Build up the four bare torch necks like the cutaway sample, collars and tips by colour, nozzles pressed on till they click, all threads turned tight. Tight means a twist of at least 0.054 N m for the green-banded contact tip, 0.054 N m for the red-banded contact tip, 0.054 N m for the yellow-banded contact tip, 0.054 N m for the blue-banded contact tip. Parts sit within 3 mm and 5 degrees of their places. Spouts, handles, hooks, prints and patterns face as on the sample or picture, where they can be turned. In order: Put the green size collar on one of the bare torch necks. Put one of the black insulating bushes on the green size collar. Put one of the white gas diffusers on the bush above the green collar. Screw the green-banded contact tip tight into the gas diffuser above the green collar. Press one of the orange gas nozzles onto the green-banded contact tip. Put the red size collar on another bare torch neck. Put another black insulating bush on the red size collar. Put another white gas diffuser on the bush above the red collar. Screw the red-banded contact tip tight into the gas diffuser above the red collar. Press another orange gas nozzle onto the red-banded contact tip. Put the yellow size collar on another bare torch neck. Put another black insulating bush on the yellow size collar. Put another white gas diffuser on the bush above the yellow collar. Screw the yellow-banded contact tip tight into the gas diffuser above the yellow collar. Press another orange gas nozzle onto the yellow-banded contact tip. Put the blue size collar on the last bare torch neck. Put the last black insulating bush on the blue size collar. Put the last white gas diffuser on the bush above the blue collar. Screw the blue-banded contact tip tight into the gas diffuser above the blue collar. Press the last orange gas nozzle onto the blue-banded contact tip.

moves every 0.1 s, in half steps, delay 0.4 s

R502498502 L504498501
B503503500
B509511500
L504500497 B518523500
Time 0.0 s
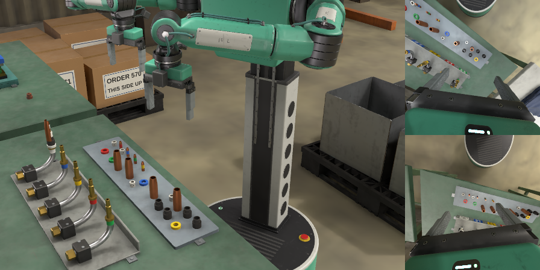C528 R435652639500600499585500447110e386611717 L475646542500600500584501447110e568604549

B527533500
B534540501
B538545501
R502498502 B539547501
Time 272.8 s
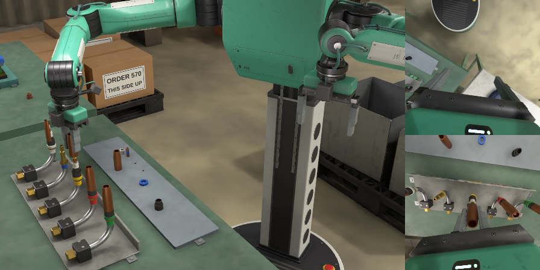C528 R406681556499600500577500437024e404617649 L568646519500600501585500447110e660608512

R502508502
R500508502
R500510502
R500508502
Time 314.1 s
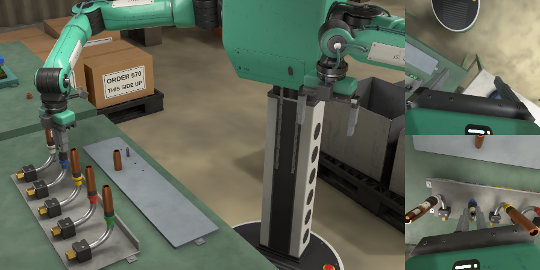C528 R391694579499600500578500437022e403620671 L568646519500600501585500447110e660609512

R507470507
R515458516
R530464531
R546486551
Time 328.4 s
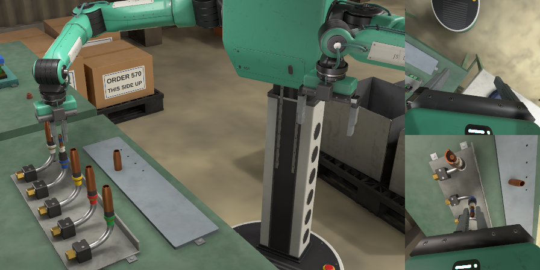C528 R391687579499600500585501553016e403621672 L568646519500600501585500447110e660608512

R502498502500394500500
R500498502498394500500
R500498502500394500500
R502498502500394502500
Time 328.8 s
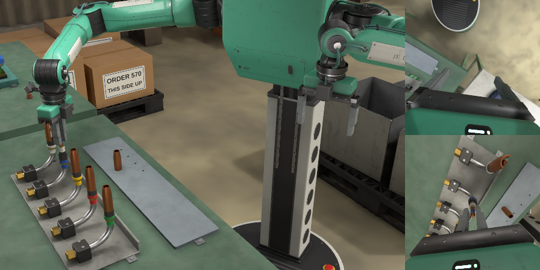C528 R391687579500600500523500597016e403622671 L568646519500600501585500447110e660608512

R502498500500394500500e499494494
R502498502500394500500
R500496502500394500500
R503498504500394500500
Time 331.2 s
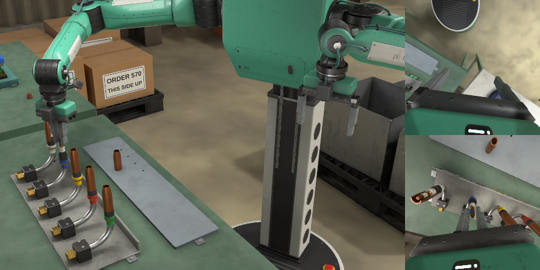C528 R391688579499600499592500460016e403619671 L568646519500600501585500447110e660608512

R500498502500532500483e499494494
R500498502500564500500
R502496502500586500500
R502496502500600500500
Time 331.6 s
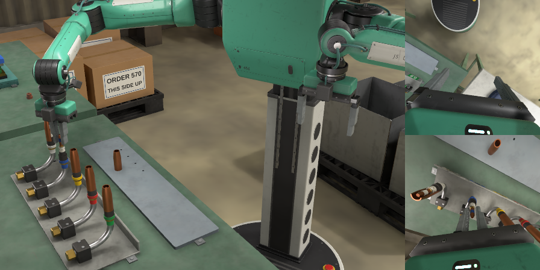C528 R391688579499600500593500463016e403619671 L568646519500600501585500447110e660608512

R502496502498606500500
R502496502498606500500
R500496502500606500500
R500496502500606500500e499496496
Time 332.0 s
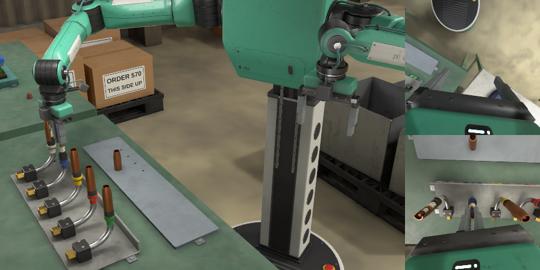C528 R391688579499600500564500423008e403618671 L568646519500600501585500447110e660608512

R500496502500606500500
R500496502500606500500
R500496502498606500500
R502496502498606500500
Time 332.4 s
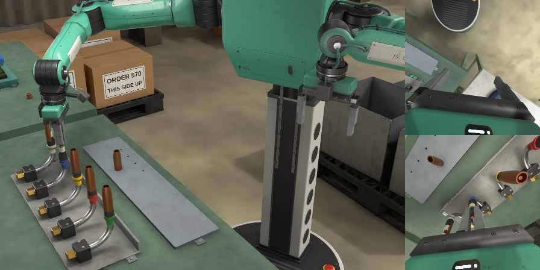C528 R391688579500600500490500400008e403619671 L568646519500600501585500447110e660608512

R502496502500606500500
R502496502500606500500
R502498502500606500500e500496498
R502498502500606500500
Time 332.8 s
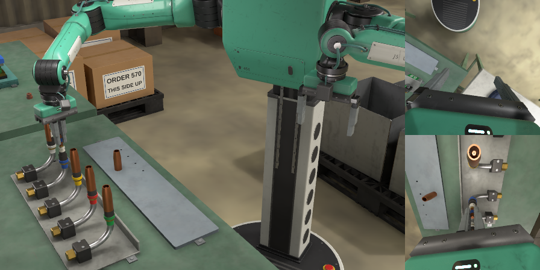C528 R391688579499600499422499437008e403619671 L568646519500600501585500447110e660609512

R502498502500606500500
R502498502500606500500
R502498502500606500500
R502498502500606500500
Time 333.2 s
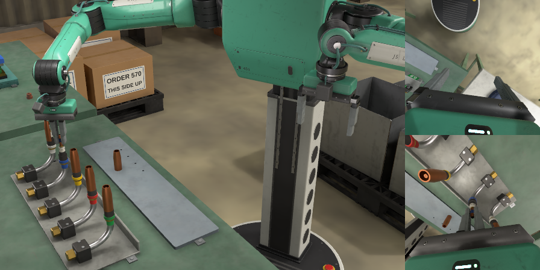C528 R391688579499600500401500511008e403620671 L568646519500600501585500447110e660609512

R502498502500606500500
R502498502500606500500
R502498502500606500500e500496498
R502498502500606500500
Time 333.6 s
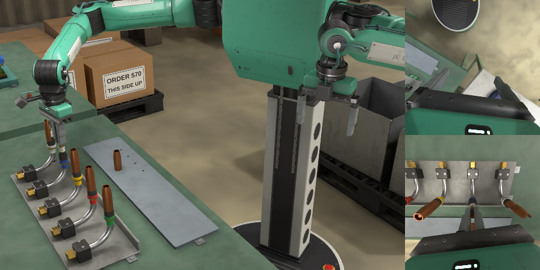C528 R391688579500600500438500578008e403620671 L568646519500600501585500447110e660609512

R502498502500606500500
R502498502500606500500
R502498502500606500500
R502498502500604500500
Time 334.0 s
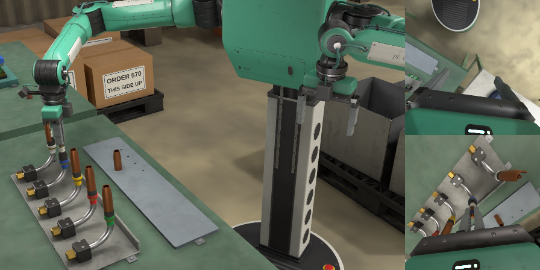C528 R391688579500600500512500599008e403621671 L568646519500600501585500447110e660609512

R502498502500588500500
R502498502500568500500
R502498502500538500500
hold
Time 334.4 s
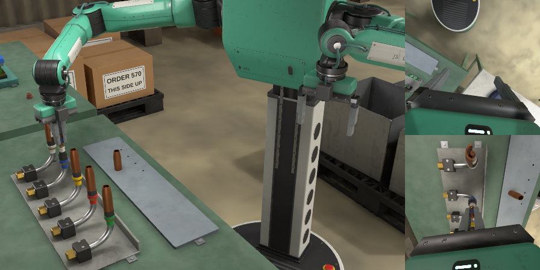C528 R391688579499600500579501561008e403622672 L568646519500600501585500447110e660609512

R502498502500502500500
hold
hold
R502498502500470500510
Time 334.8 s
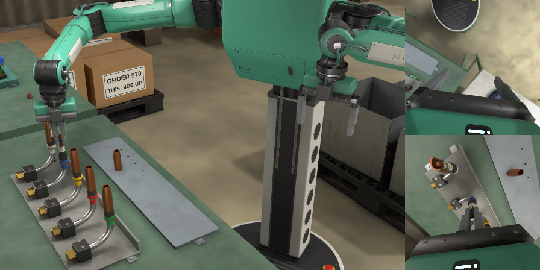C528 R391688579499600500597501525008e403622672 L568646519500600501585500447110e660609512

R502498502500436500509e499494494
R502498502500414500500
R500496500498402500500
R500498500498394500500
R502498502500394502500
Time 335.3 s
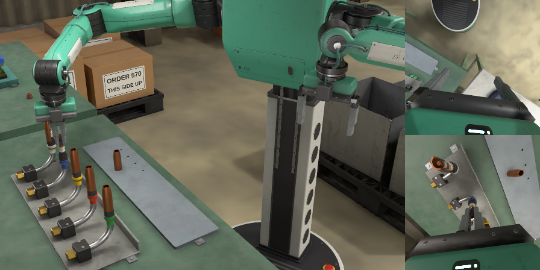C528 R391688579499600500595501532012e403622672 L568646519500600501585500447110e660609512

R502498502500394502500e499494494
R502498502500394500500
R500496502500394500500
R502498502500394500500
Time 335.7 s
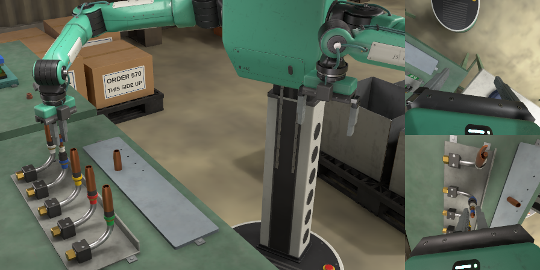C528 R391688579500600499551501586017e403622672 L568646519500600501585500447110e660608512

R502498502500394500500
R502498502500394500500
R500498502500394502500e499494494
R500498502500394502500
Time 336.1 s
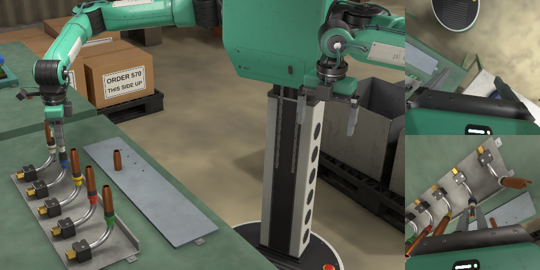C528 R391688579500600500475500597017e403621672 L568646519500600501585500447110e660608512

R502496502500394500500
R502498502500394500500
R500498502500394500500
R500498502500394500500
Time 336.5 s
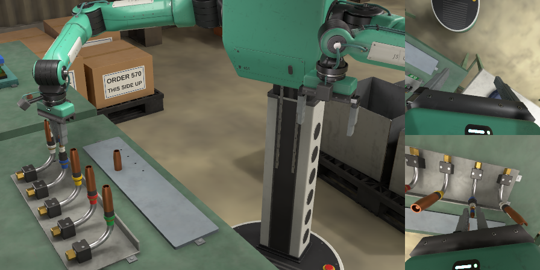C528 R391688579499600500413499550017e403620671 L568646519500600501585500447110e660608512

R502498502500394500500e499494494
R502498502500394500500
R502496500500394500500
R502498502500394500500
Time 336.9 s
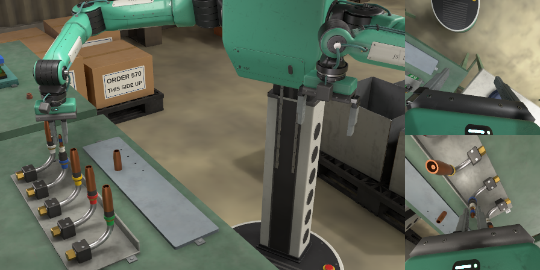C528 R391688579499600500403499474017e403620671 L568646519500600501585500447110e660608512

R502500502500394500500
R500498502500394500500
R500498502500394500500e499494492
R502498502500394500500
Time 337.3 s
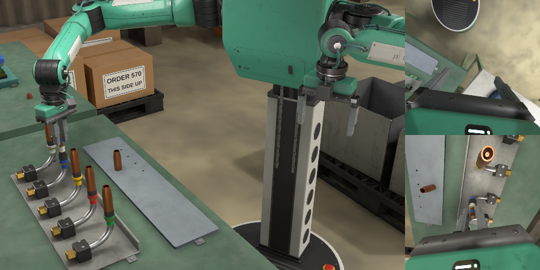C528 R391688579499600499451499413017e403619671 L568646519500600501585500447110e660608512

R502498500500394502500
R502498502500398502500
R502498502500412500500
R502498502500432500500
